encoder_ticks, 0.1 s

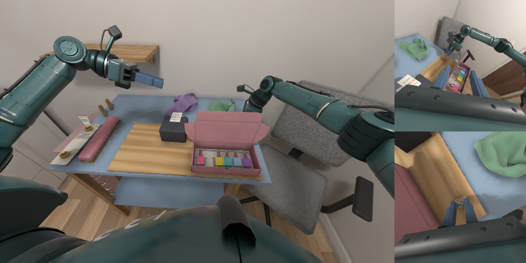R joints 83 14 -91 43 106 -69 -54, 637 -72 92, 8 38 -92, 98 -18 1, 19. L joints 50 64 -28 104 123 -66 -26, 477 211 328, 28 -88 -39, -88 -40 26, 46. Torso joints 381. Base. Camera 109 17 512, 70 15 -70, 20 -98 0
2996,2203,1007,2542,3252,1265,1432,19,2614,2774,1729,3232,3445,1300,1754,46,381,0,0,2048

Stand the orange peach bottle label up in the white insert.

2996,2203,1007,2542,3252,1265,1432,9,2614,2774,1729,3232,3445,1300,1754,46,381,0,0,2048
